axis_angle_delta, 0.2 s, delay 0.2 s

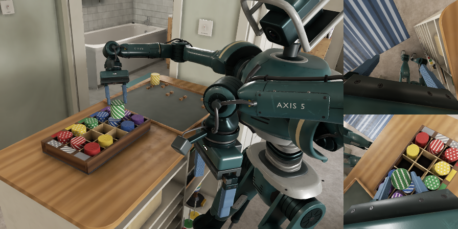R 468 -393 159, -1 53 -85, 100 0 -1, 54. L 370 259 252, 0 0 -100, 0 -100 0, 110. Base. Camera 609 661 659, -30 -84 -46, -95 31 6

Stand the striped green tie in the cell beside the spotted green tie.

right position: 5.8 1.5 -1.9; rotation: -0.13 -0.24 -0.96 2.6; gripper: 4.8
left position: 0.0 0.0 0.0; rotation: -0.67 0.72 0.16 0.1
base: 0.0 0.0 0.0
